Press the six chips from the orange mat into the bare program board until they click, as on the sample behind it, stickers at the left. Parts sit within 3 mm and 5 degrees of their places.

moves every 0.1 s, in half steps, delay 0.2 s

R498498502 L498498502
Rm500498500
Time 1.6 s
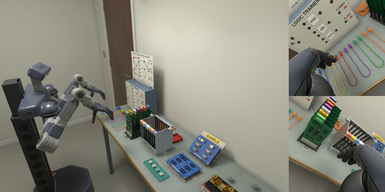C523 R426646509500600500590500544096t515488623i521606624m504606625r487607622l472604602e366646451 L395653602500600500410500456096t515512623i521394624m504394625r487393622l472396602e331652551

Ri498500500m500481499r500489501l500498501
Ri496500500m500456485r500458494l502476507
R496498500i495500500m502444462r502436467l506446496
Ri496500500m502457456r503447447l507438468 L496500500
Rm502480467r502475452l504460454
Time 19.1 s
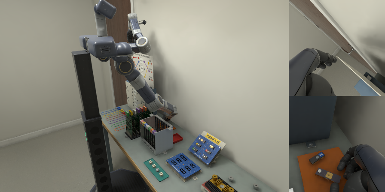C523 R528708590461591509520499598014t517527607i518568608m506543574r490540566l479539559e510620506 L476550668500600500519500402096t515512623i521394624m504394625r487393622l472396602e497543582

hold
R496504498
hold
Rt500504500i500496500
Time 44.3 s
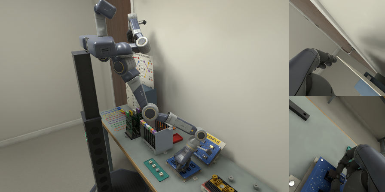C523 R545703451494600507414498448004t518533606i519560607m506545562r490543556l478542551e502621479 L476549668500600500519500402096t515512623i521394624m504394625r487393622l472396602e497543582

hold
R498498502
hold
hold
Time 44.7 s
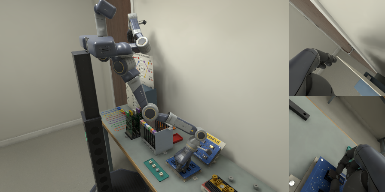C523 R545703451494600507414498448005t518532607i519559607m506545562r490543556l478542551e502621479 L476549667500600500519500402096t515512623i521394624m504394625r487393622l472396602e497543582

R498500500498500496500
R498500500497498492500
R498502502
R496504502
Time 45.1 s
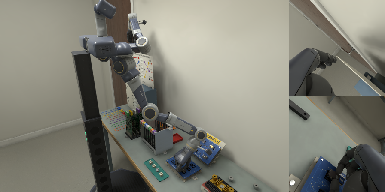C523 R545703451494600507414499448005t518532607i519559607m506545562r490543556l478542551e502621480 L476549668500600500519500402096t515512623i521394624m504394625r487393622l472396602e497543582

R498502502t501508497i501493497
R498502500
hold
hold
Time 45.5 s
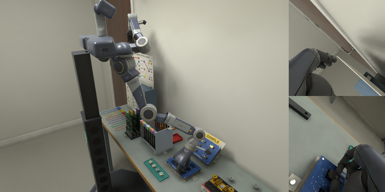C523 R545704452497600505415501447005t518532607i519559607m506545562r490543556l478542551e500622480 L476549668500600500519500402096t515512623i521394624m504394625r487393622l472396602e497543582

Rt500505497i500494497
Rt500502499i500498499
Rt500499500i500501500
Rt500498500i500502500
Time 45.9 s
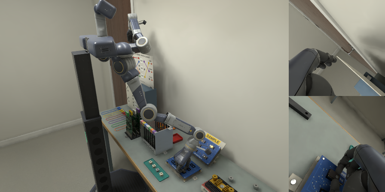C523 R545704451497600505415501447005t518533607i519559607m506545562r490543556l478542551e500622480 L476549668500600500519500402096t515512623i521394624m504394625r487393622l472396602e497543582

Rt500496502i500504500
Rt500495501i500505500
R498498502t499493500i499506500m500499505r500499502l501498502
Rm500498507r500498506l500499503
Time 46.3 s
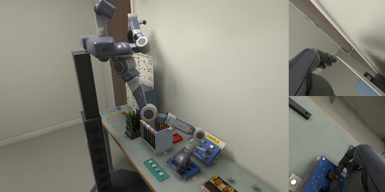C523 R545704451497600505415501447007t518531607i518561607m506545562r490543556l478542551e500622480 L476549668500600500519500402096t515512623i521394624m504394625r487393622l472396602e497543582

Rt499498499m500499508r500499504l500499504
Rt500501499m500500506r500499503l500499503
Rm500500505r500500502l501497504
Rt500501500l501498503
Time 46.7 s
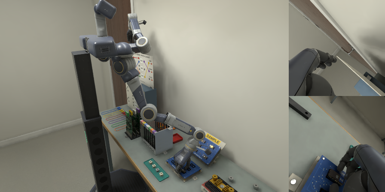C523 R545705452497600505415501448015t517525607i518567607m506544568r490541560l478541553e500622480 L476549667500600500519500402096t515512623i521394624m504394625r487393622l472396602e497543582

R498496500r500500502l501499503
R498492500r500500502
R498486502500498498500
R503472510500494498500r500500502l500500501
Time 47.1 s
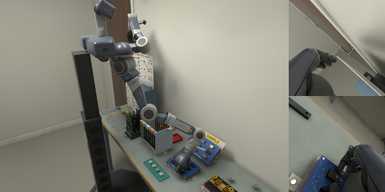C523 R545704452497600505415501447014t517526606i517567607m506543574r490541562l479538557e500622480 L476549668500600500519500402096t515512623i521394624m504394625r487393622l472396602e497543582

R513456519500488500500
R524454536500478500500
R533460550500470500500r500499501
R534468558502466500500e508498506
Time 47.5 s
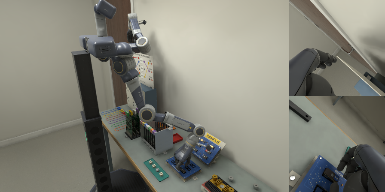C523 R547698453498600505418501443014t517526607i517567607m506543574r490541565l479538559e498623481 L476549667500600500519500402096t515512623i521394624m504394625r487393622l472396602e497543582

R534476562502466500500
R530482564500464498500
R526486568500464498500
R522488567500464498500
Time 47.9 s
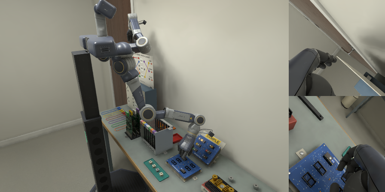C523 R555691466496600505434501425014t517526607i517567607m506543574r490540566l479538559e498624483 L476549668500600500519500402096t515512623i521394624m504394625r487393622l472396602e497543582

R520490569500464496500
R514494571500464496500
R509494573500464498500
R507494575500464496500
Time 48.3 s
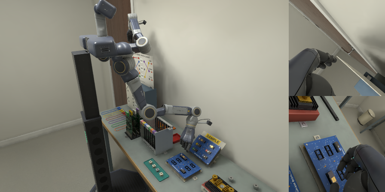C523 R561689481497600504458502409014t517526607i517567607m506543574r490540566l479538559e498625487 L476549668500600500519500402096t515512623i521394624m504394625r487393622l472396602e497543582

R503498574500464496500
R497500578502466496500e499502510
R493498580502466498500
R487500581500464498500
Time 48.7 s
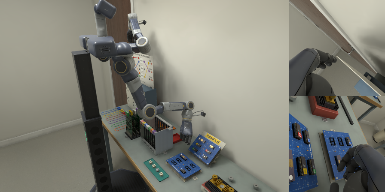C523 R562688495498600503481503402014t517526607i517567607m506543574r490540566l479538559e497626490 L476549668500600500519500402096t515512623i521394624m504394625r487393622l472396602e497543582

R485502583500464496500
R479504585500464498500
R475504587500464500500
R470506590500464500500
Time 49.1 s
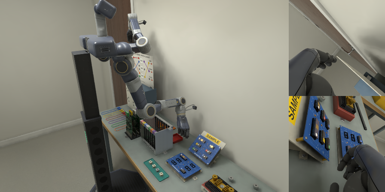C523 R560689516499600503512503401014t517526607i517567607m506543574r490540566l479538559e496626493 L476549668500600500519500402096t515512623i521394624m504394625r487393622l472396602e497543582

R468510592500464500500e517496523
R464512594500466502500e522492529
R460514594498466502500e524490540
R458520594496466504500
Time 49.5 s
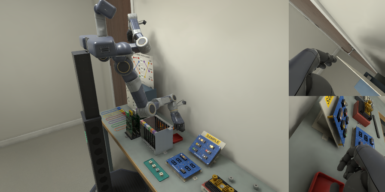C523 R554691536498600502539502408014t517526607i517567607m506543574r490540566l479538559e498626498 L476550668500600500519500402096t515512623i521394624m504394625r487393622l472396602e497543582

R460524590494468506500
R463530580494472506500
R468538568494476506500
R477540545494484504500
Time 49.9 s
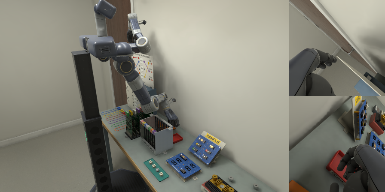C523 R546695557496600497561500421014t517526607i517567607m506543574r490540566l479538559e503624510 L476549668500600500519500402096t515512623i521394624m504394625r487393622l472396602e497543582

R489534521498492502500
R496520508
hold
R500498498500500500500
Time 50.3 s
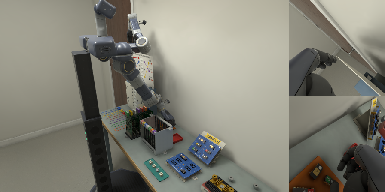C523 R541704567494599492571499430014t517526607i517567607m506543574r490540566l479538559e503620522 L476550668500600500519500402096t515512623i521394624m504394625r487393622l472396602e497543582

hold
R498498498
R498500498
R500512500
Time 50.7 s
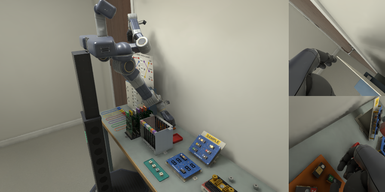C523 R541705567493599492571499430014t517526607i517567607m506543574r490540566l479538559e503620523 L476550668500600500519500402096t515512623i521394624m504394625r487393622l472396602e497543582

R500520502
R500514502
R498506500
R498508498
